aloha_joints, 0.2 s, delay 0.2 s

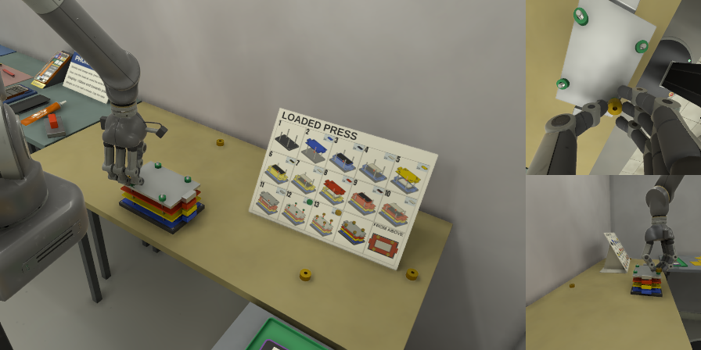R joints -55 43 -48 129 47 42 118, 450 86 122, -3 0 -100, -97 -24 3, 22, tips 0 -21 176, 30 15 177, 0 24 179, -30 16 177. Torso joints 855. Base. Camera -243 -576 794, 75 31 -58, 43 -90 7
[-0.952, 0.743, -0.831, 2.247, 0.825, 0.740, 2.055, 0.15, 0.000, -0.021, 0.176, 0.030, 0.015, 0.177, 0.000, 0.024, 0.179, -0.030, 0.016, 0.177, 0.855, 0.000, 0.000, 0.000]

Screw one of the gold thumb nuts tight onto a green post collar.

[-0.950, 0.744, -0.829, 2.247, 0.828, 0.735, 2.051, 0.18, 0.000, -0.024, 0.176, 0.030, 0.019, 0.177, 0.000, 0.028, 0.179, -0.030, 0.019, 0.177, 0.855, 0.000, 0.000, 0.000]
